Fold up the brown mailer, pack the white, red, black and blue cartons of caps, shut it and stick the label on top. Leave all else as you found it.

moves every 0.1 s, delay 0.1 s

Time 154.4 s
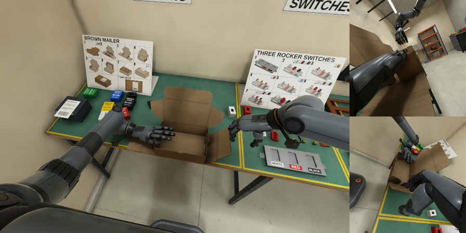C551 R569630327505600497412505548053t517511624i527580625m506581625r484580621e630549248 L484672343559576472421561500028t557397574i533358596m506347601r478354592e425609285 E510552

R526514502505489512500t500503500m500498500e501504495 Lr501502504
R521518502505490513500t500499500
R515522503505490513500t500504500i500497500m500499500 Lt501501501r501502504
R509529504505491514500t500502500i500499500m500500499 Lt501501501r501503504
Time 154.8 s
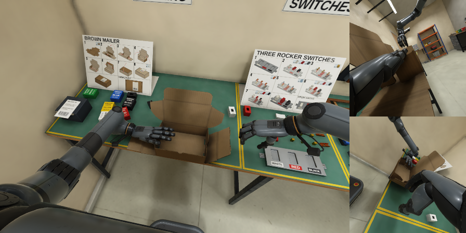C551 R579636327486599505407485533048t517513624i526578625m506578625r485578621e630551245 L484672343559576473421561501027t557396574i533358596m506347601r478354594e425609285 E510552

R504535505504492515500t500503500i500498500m500499500 Lr501504505
R499539504504494516500t500501500i500501500m500501500
R495542504504497516500 Lr501503503
R495534503503499512500e486534510
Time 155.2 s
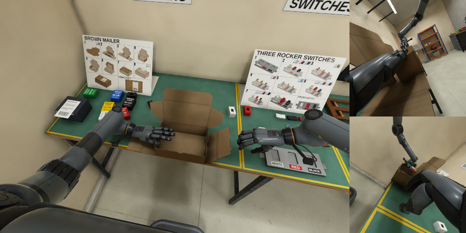C551 R579651328463593509410462521045t517516624i526577625m506578624r485578621e627568248 L484672343559576473421562501028t558397574i533358596m506347601r478356597e424609285 E510552

R497517503
Lr500501502
hold
Lt501500500
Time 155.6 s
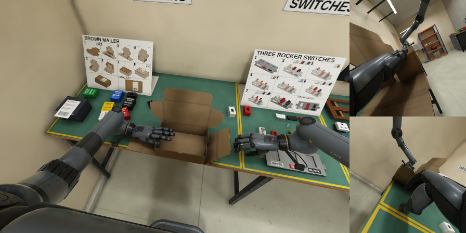C551 R577657329456589510413455520045t517516624i526578625m506578624r485578621e623577250 L484672343559576473421562501028t558397574i533358596m506347601r478356598e424609285 E510552

hold
Lt501501500r500501502
R501502502 Lt501500500
Lt499500500r500501501
Lt499499500
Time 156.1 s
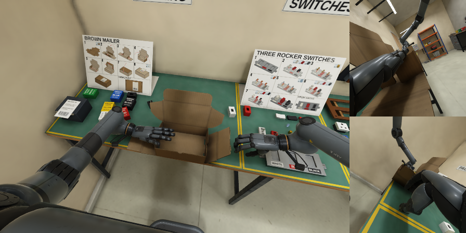C551 R578657329456589510413455520045t517516624i526578625m506578624r485578621e623577251 L484672343559576473421562501029t560398574i533358596m506347601r478355597e424609285 E510552

hold
hold
Lt499500500
hold
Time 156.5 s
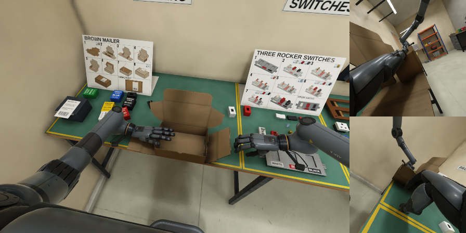C551 R578657329456589510413455520045t517516624i526578625m506578624r485578621e623577250 L484672343559576473421562501028t559397574i533358596m506347601r478355597e424609285 E510552

Lt499501500
Lr501502502
Lt499501500
Lt501501500
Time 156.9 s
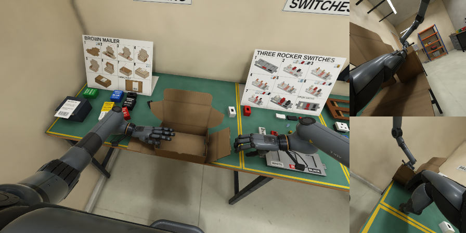C551 R578657329456589510413455520045t517516624i526578625m506578624r485578621e623577250 L484672343559576473421562501028t556397573i533358596m506347601r478356597e424609285 E510552

Lt503501501
Lt501500501
Lt501500501
R494498503
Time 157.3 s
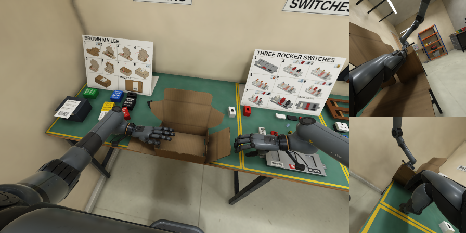C551 R578657329456589510413455520045t517516624i526578625m506578624r485578621e623577250 L484672343559576473421562501028t557397574i533358596m506347601r478356597e424609285 E510552

R486495504
R483492504
R484489504
R485488504
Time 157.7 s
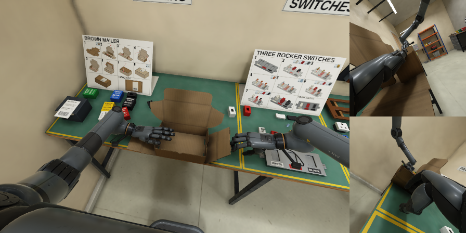C551 R573655329456589510413455520045t517516624i526578625m506578624r485578621e624576250 L484672343559576473421562501028t556397574i533358596m506347601r478356597e424609285 E510552

R485488505
R484490505
R483491505 Lt501500500r500501501
R482493505
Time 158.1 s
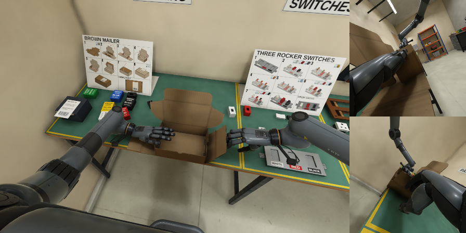C551 R566650331457589510413455520045t517516624i526578625m506578624r485578621e624574251 L484672343559576473421562501028t556397574i533358596m506347601r478356597e424609285 E510552

R482495505e499498506
R488498504e499498505 Lt501500500r501501502
Re500498502 Lt502501500
Lt502501500
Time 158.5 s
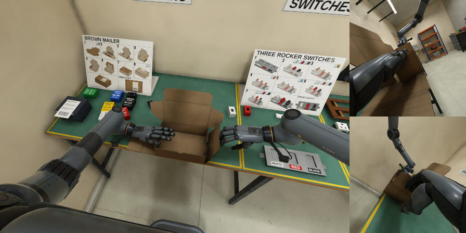C551 R560647332456589510413455520045t517516624i526578625m506578624r485578621e624573252 L484672343559576473421562501028t557396574i533358596m506347601r478356596e425609285 E510552

hold
R500501502
R499502502 Lt501500501
R494504503
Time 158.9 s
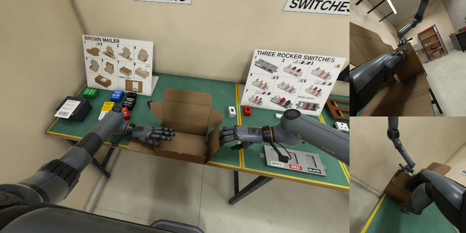C551 R559647332456589510413455520045t517516624i526578625m506578624r485578621e624573252 L484672343559576473421562501028t558397574i533358596m506347601r478355597e424609285 E510552

R487507504
R485508504 Lt500501500
R486508504 L500508499t499500500
R487507504 L500508498
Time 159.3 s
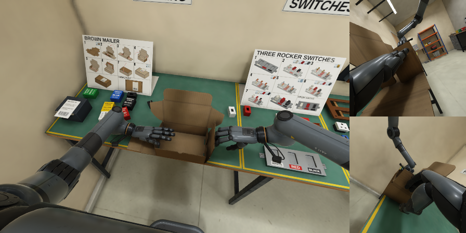C551 R555650333456589510413455520045t517516624i526578625m506578624r485578621e623575254 L484672343559576473421562501030t562399574i533358596m506347601r478355597e424609285 E510552

R488505504m500499501 L500507497t496498501
R492502503 Lt498499501
R497501502 Lt499499500
Rm500500499 Lt499500500
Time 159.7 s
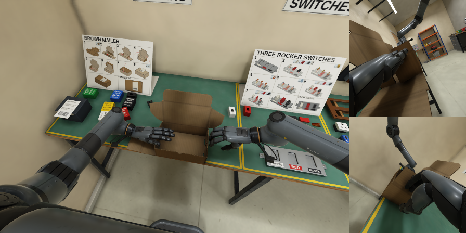C551 R550651333456589510413455520045t517516624i526578625m506577625r485578621e622577255 L484672342559576472421562500028t558397574i533358596m506347601r478356598e424609284 E510552

Lt501500500r500501501
Lt501501500
Rm500501500
hold
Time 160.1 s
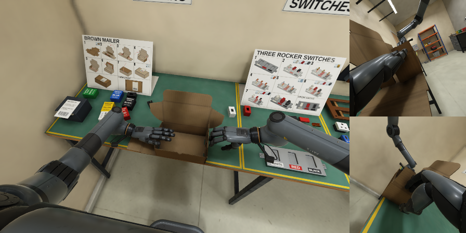C551 R550651333456589510413455520045t517516624i526578625m506577624r485578621e622577256 L484672342559576472421561500027t556396574i533358596m506347601r478356598e424609284 E510552

R499500501m500502501 Lt500500501
Lr501500500
Lt501500501
Rm500501500 Lt502501500
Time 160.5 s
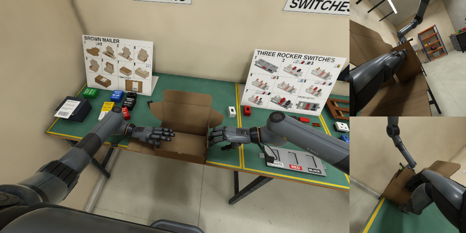C551 R550651333456589510413455520045t517516624i526578625m506578625r485578621e622577255 L484672342559576472421561500027t556396574i533358596m506347601r478356597e424609284 E510552

Lt502501500
L500507499t503501500
L500507498497500501500t501500500
R499501501 L500506497
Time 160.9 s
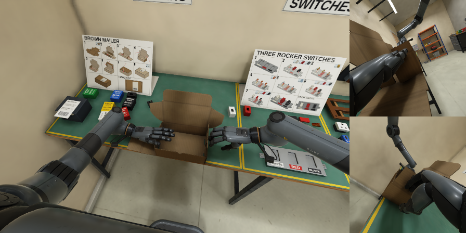C551 R550651333456589510413455520045t517516624i526578625m506578625r485578621e622577255 L484672342559576472421561500028t558397574i533358596m506347601r478356597e424609284 E510552

R496501502 L500506496497500501500t501501500e498498502
R492500502 L500506497497500501500e499498502
R488500503
R484501504 Lt500500501
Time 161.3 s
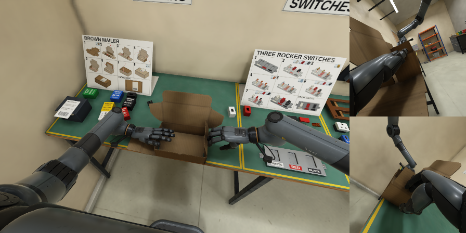C551 R548651333456589510413455520045t517516624i526578625m506577625r485578621e621577256 L484672341558575469421561498028t558397574i533358596m506347601r478355597e423609284 E510552

R481502504m500502500 Lt501501501
R482503503i500505500e495502509 L500506499t501500501r501502502
R489502502i501506500m500504500e497500507 Lt502501500
Ri501507501
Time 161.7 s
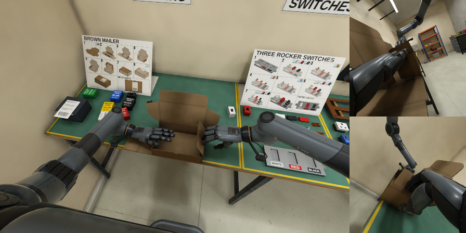C551 R542651335456589511413455520042t517516624i526574624m506576624r485578621e619578259 L484672341558575469421561498029t559397574i533358596m506347601r478356598e423609284 E510552

R497501501i501507501m500504501
Rm500504501 Lt496499500
R499499501i501508500 L499506499498500501500t498499500
R503495500 L499506499t498499500
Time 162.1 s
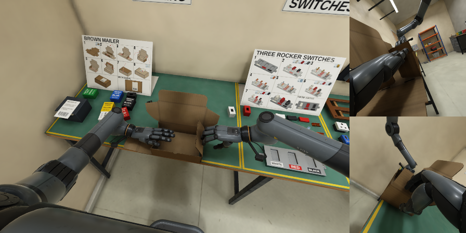C551 R542651335456589510413455520044t517516624i526576624m506578624r485578621e619577259 L484672341558575469420560498028t559397574i533358596m506347601r478357598e423609284 E510552

R504491500i501508501m500503501 L499506499497500501500t497499501
R500488501 L499506498t499500501
R494490502i500502500 L500506498497500501500
R488496504i500501500m500498500
